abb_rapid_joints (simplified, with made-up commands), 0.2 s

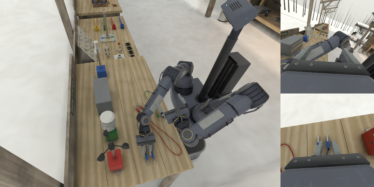R joints -47 77 -19 55 49 43 103, 514 314 55, 4 64 -77, 100 -7 0, 29. L joints 35 7 15 104 58 98 76, 373 174 366, 2 -100 -7, -97 -3 25, 110. Torso joints 486. Base. Camera 668 621 1010, -19 -62 -76, -97 26 3
T_ROB_R: MoveAbsJ [-46.7,77.0,-18.8,54.6,48.5,42.7,103.5], v10, fine, tool0;
T_ROB_R: g_MoveTo 29.4;
T_ROB_L: MoveAbsJ [35.4,7.2,14.6,104.4,58.5,97.5,76.5], v10, fine, tool0;
T_ROB_L: g_MoveTo 110.0;
Set_torso [486.2];
Set_base [0.0,0.0,0.0];

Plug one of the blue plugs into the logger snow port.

T_ROB_R: MoveAbsJ [-45.9,78.5,-18.2,53.6,48.2,42.9,101.8], v30, fine, tool0;
